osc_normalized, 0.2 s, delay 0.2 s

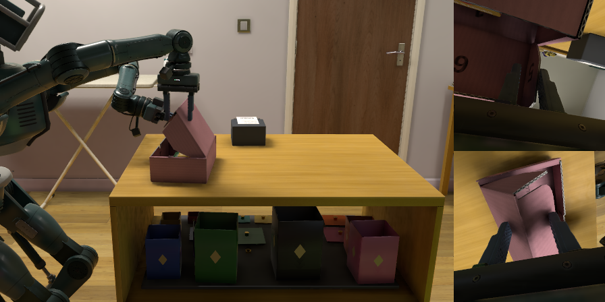R 571 -53 181, -2 1 -100, -100 3 2, 54. L 558 116 123, 94 2 -33, -3 100 -4, 24. Base. Camera 791 -1368 483, -6 95 -29, 100 6 0

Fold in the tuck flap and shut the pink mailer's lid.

[-0.020, -0.002, -0.029, -0.006, -0.117, 0.000, 0.12, -0.080, 0.126, 0.019, -0.025, 0.155, 0.003, 0.56, 0.000, 0.000, 0.000]
